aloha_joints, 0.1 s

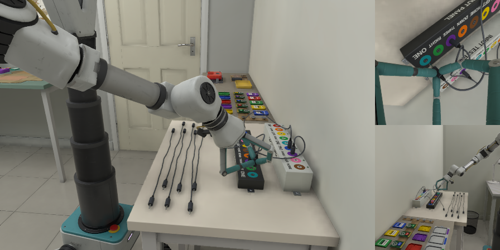R joints 48 50 -90 95 31 -24 34, 643 -162 52, 54 40 -74, 56 49 67, 6, tips 0 -8 163, 10 4 167, -9 3 168. Torso joints 514. Base. Camera 611 -817 426, -24 90 -38, 97 25 0
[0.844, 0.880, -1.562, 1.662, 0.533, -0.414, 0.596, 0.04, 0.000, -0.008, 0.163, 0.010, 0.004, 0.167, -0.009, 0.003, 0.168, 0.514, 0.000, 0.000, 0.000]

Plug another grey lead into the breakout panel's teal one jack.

[0.840, 0.878, -1.562, 1.654, 0.532, -0.408, 0.594, 0.00, 0.000, -0.004, 0.162, -0.003, -0.002, 0.160, 0.004, -0.003, 0.159, 0.514, 0.000, 0.000, 0.000]
